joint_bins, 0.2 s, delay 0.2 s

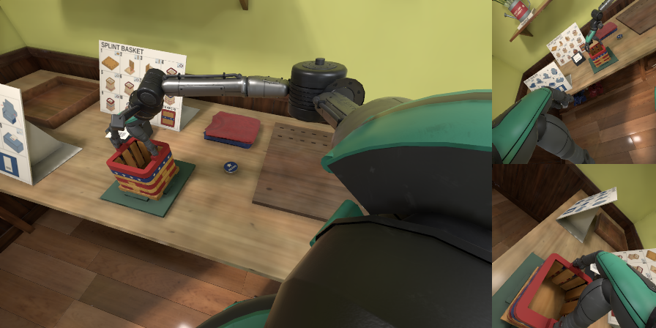R joints 81 45 -85 87 70 -47 17, 599 -140 162, 4 1 -100, 87 50 4, 96, tips 15 -12 122, 24 104 125, 6 107 125, -10 40 66, -21 39 59. L joints -14 93 58 87 119 -103 -37, 358 457 488, 0 1 -100, -66 75 1, 96, tips 15 12 123, 21 -106 124, 4 -106 125, -13 -107 122, -28 -104 102. Torso joints 312. Base. Head -44 45. Camera 81 -56 568, 47 -49 -73, -69 -72 4

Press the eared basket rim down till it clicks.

134 134 132 137 130 118 131 241 128 135 130 128 125 128 128 125 128 128 128 128 128 128 128 129 126 129 130 127 126 129 255 128 128 128 128 128 128 128 128 128 128 128 128 128 128 128 128 128 128 128 128 128
